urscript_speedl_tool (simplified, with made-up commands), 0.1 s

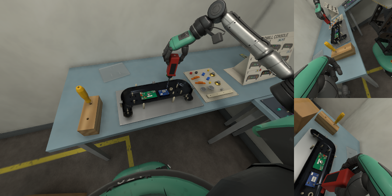R 135 291 454, 1 99 16, -100 1 -2, 36, tips 14 21 124, 21 71 125, 4 72 125, -13 70 121, -28 68 109. L -522 293 96, 0 100 -1, -87 0 -49, 16, tips 17 -25 107, 17 -68 108, 6 -43 74, -10 -41 66, -21 -39 59. Base. Head -15 47. Camera 515, 2 79 62, 100 -2 0

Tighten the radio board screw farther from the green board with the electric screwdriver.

right: speedl(in_tool([0.000, 0.000, 0.000, 0.00, 0.00, 0.00]), a=5)
right: rq_move(200)
right: set_thumb([0.000, 0.000, 0.000])
right: set_index([0.000, 0.000, 0.000])
right: set_middle([0.000, 0.000, 0.000])
right: set_ring([0.000, 0.000, 0.000])
right: set_little([0.000, 0.000, 0.000])
left: speedl(in_tool([0.000, 0.000, 0.000, 0.00, 0.00, 0.00]), a=5)
left: rq_move(214)
left: set_thumb([0.000, 0.000, 0.000])
left: set_index([0.000, 0.000, 0.000])
left: set_middle([0.000, 0.000, 0.000])
left: set_ring([0.000, 0.000, 0.000])
left: set_little([0.000, 0.000, 0.000])
set_base([0.000, 0.000, 0.00])
set_head([0.00, 0.00])
